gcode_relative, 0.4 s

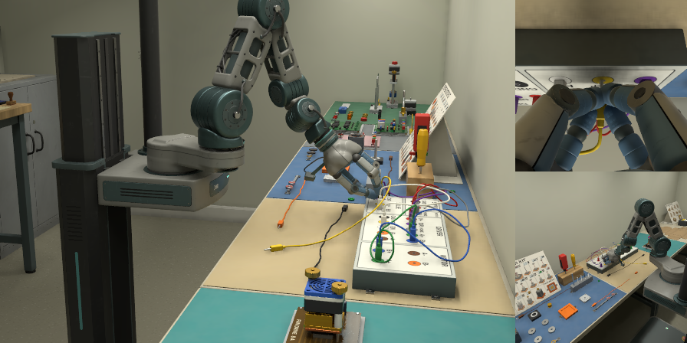R 563 61 75, 70 0 -71, 50 71 50, 3, tips 0 -6 158, 11 0 160, 0 17 157, -18 0 157. Base. Camera 618 -1551 525, -21 95 -24, 98 22 1

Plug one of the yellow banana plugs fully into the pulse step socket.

G91 G1 X3.8 Y0.2 Z-1.9 A0.1 B1.3 C0.0 S0.0
M100 (thumb) 0.0 -1.0 1.0
M100 (middle) 0.0 0.9 1.0
M100 (ring) -1.0 0.0 1.0
